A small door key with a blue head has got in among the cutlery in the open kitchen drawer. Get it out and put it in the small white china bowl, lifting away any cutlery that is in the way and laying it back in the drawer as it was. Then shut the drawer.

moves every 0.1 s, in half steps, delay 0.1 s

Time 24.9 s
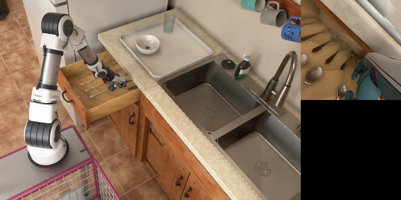C549 R471825552507600493578500562014t517526606i518567608m506544574r490540566e417690506

R411428496512484492500t500503500i500496500
R401448496510484493500t500499500i500499499
R391470495510486493500t500497499i501495498m500500499r500500499
R386484494510488493500t500503500i500499500m500500501r500499500
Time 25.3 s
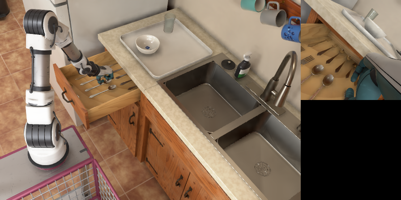C549 R453812552512599502571490570009t517529606i518562607m506544574r490540566e406679493

R385494492508488495500m500500501r500500501
R385496492508488495500r500500501
R384498495508488495500t500499499i500499499m500500499r500501500
R381498494510488493500t501501498i501496498m500500497r500500497
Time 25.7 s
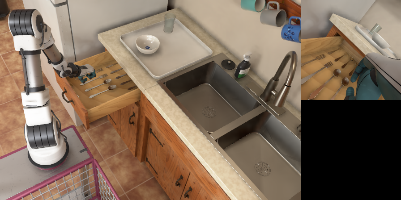C549 R429811551516598509564482575005t517532606i518561608m506544575r490540567e395677489

R383498493510488493500t500500499i500499500m500500499r500500499
R383498493508488495500t500503500i500498500m500500499r500500499e444508491
R384498495508488495500t499500501i499502501m500500502r500500501e447510492
R386500494508488495500t500500501r500500501
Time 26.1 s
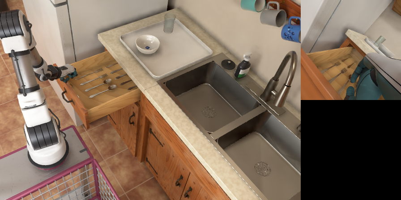C549 R406811551520597517556475579003t518533605i518559607m506543573r490540565e382678487

R383508493510486493500
R396522494508488495500
R427556498507492496500
R462586501503496498500
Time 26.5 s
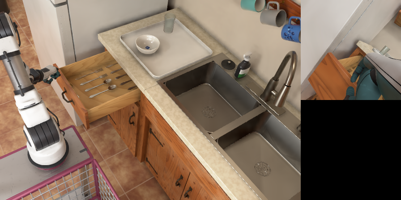C549 R383814550522594525548468581004t518533606i518561608m506543574r490540566e369682486

R492598503
R503586505
R514560507
R520534513
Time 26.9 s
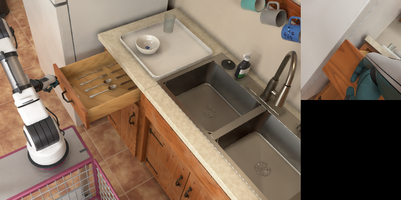C549 R382833551523594525547467582005t518533606i518561608m506543574r490540566e358698499

R527512516
R534502519
R545496528
R560496540e546504530
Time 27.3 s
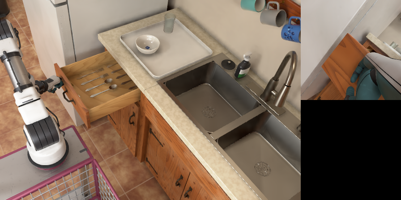C549 R387836555523594526547466582004t518533606i518560607m506543574r490540566e360703504

R575496549i500502500
R584496555i500502501
R589496559
R586496558
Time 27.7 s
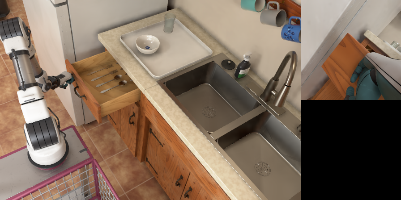C549 R402837565523594526547466582004t518533606i518560608m506543574r490540566e369704510

R588496557i499502500
R588496557
R589494559
R591494558
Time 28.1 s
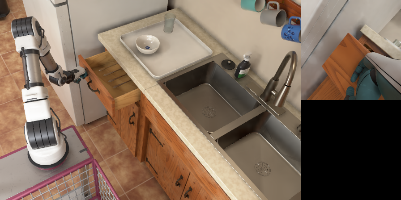C549 R419837577523594526547466582005t518533606i518561608m506544574r490540566e381706516

R592494559
R589494559e572516522
R586494558e570516519
R584494555e564520518
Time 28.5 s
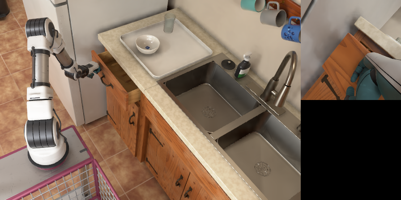C549 R437837589523594525547467582005t518533606i518561608m506544574r490540566e394709521

R570494545e549518513
R553494532e537514509
R536494522e526512507
R524494515e518508505
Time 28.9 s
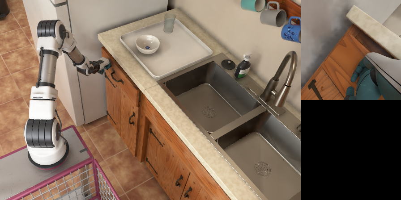C549 R450837598523594525547467582005t518533606i518561608m506544574r490540566e404712524

R517494511e512506504
R514494507e509506503
hold
R507496503
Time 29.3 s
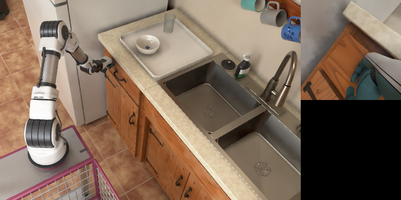C549 R453836600523594526547466582004t518533606i518560607m506543574r490540566e407713524

R506496501i499503501
hold
R503496498i499504501
R493496493i499504501
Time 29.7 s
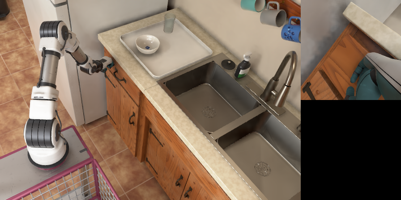C549 R453836600523594527546465582004t518533606i518560608m506543574r490540566e406714524

R479494483i499504501
R455484468
R438470457t499494500i499505499
R437446455t498484502i498516500
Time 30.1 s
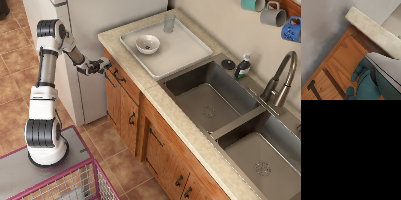C549 R447835596522594526547466582006t518533606i517564609m506544574r490540566e404711523

R448430460t498481510i497523513
R454418466t499477517i498531517
R460420471t499470513i500523511
R472438480t501476506
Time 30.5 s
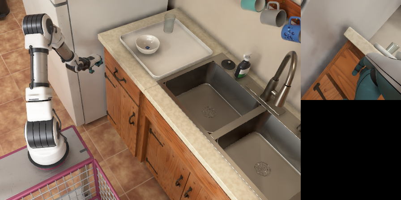C549 R437821589522594526547466582048t516508621i514597625m506544574r490540566e395699514

R480454484t500486500i501505499
R490476492
Rt499499500
R501496497
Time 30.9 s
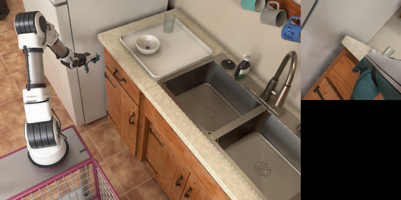C549 R433814587522594526547467582070t516488623i515603625m506544574r490540566e391692507

hold
hold
hold
hold
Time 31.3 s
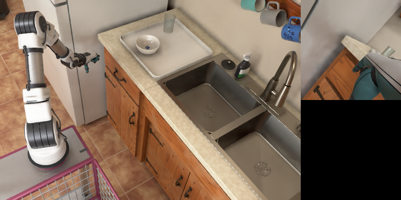C549 R433814587522594526547467582071t515488623i515604624m506544574r490540566e391691506

hold
hold
hold
hold
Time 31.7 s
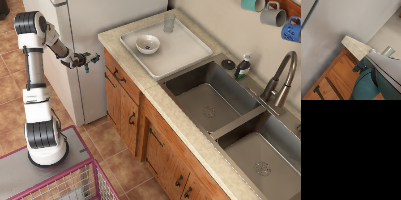C549 R433814587522594526547467582071t515488623i515604624m506544574r490540566e391691507

hold
hold
hold
hold
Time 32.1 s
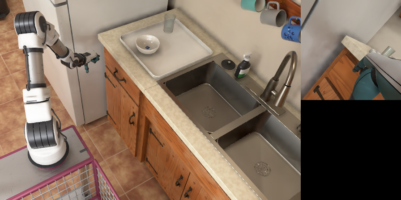C549 R433814587522594526547467582071t515488623i515604624m506544574r490540566e391691507

hold
R501496497
hold
hold
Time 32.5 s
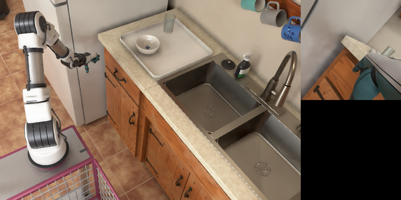C549 R433814587522594526547467582071t515488623i515604624m506544574r490540566e391691507

hold
hold
hold
hold
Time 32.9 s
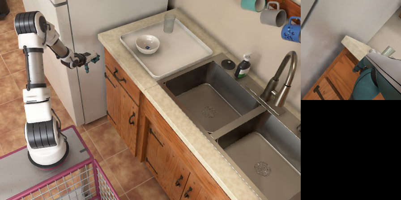C549 R433814587522594526547467582071t515488623i515604624m506544574r490540566e391691507

done
